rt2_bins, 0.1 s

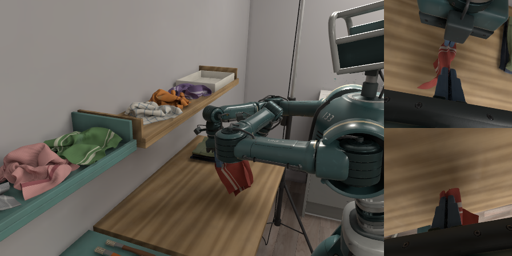R 487 -129 951, -14 -8 -99, -1 -100 8, 2. L 401 -128 1013, 49 -9 -87, -1 -100 9, 3. Base. Camera 138 973 1509, 37 -87 -33, -92 -39 1

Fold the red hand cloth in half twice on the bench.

0 128 128 128 128 128 128 255 128 127 129 127 127 128 255 128 128 128
